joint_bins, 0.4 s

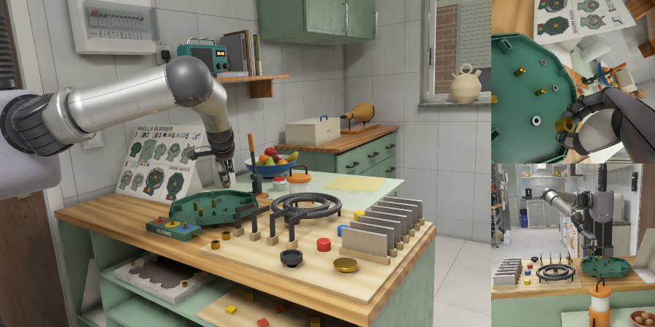R joints 117 57 45 105 -84 -25 -6, 535 -161 118, 13 -4 -99, 69 72 6, 13, tips 12 26 104, 21 52 105, 5 51 105, -9 36 48. Torso joints 837. Base. Camera -231 -916 390, 74 65 -20, 65 -76 -8

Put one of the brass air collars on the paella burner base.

85 97 155 100 154 133 78 0 127 121 131 128 131 129 128 131 129 128 129 127 130 128 128 128
